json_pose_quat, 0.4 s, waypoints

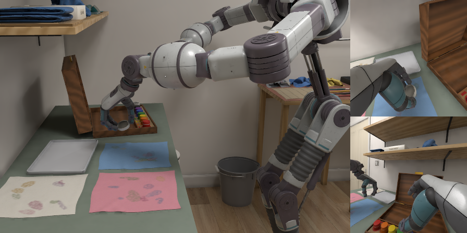R 638 -194 210, 29 62 -73, 87 14 47, 82, tips 22 7 153, 30 110 154, 6 110 155. L 763 200 115, -22 -35 -91, -97 2 23, 40, tips 22 -24 154, 30 -85 154, 6 -84 155. Base. Camera 713 1601 553, -10 -95 -29, -99 11 0
{"right": {"position": [0.638, -0.194, 0.210], "rotation": [0.069, -0.547, -0.751, -0.364], "gripper": 0.082, "thumb": [0.022, 0.007, 0.153], "index": [0.030, 0.110, 0.154], "middle": [0.006, 0.110, 0.155]}, "left": {"position": [0.763, 0.200, 0.115], "rotation": [0.206, 0.700, -0.682, 0.043], "gripper": 0.040, "thumb": [0.022, -0.024, 0.154], "index": [0.030, -0.085, 0.154], "middle": [0.006, -0.084, 0.155]}, "base": [0.000, 0.000, 0.000]}

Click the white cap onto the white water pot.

{"right": {"position": [0.653, -0.137, 0.210], "rotation": [0.076, -0.524, -0.742, -0.411], "gripper": 0.079, "thumb": [0.021, 0.007, 0.153], "index": [0.030, 0.108, 0.155], "middle": [0.006, 0.108, 0.155]}, "left": {"position": [0.764, 0.197, 0.130], "rotation": [0.325, 0.696, -0.637, 0.062], "gripper": 0.025, "thumb": [0.022, -0.032, 0.152], "index": [0.030, -0.082, 0.154], "middle": [0.006, -0.081, 0.154]}}
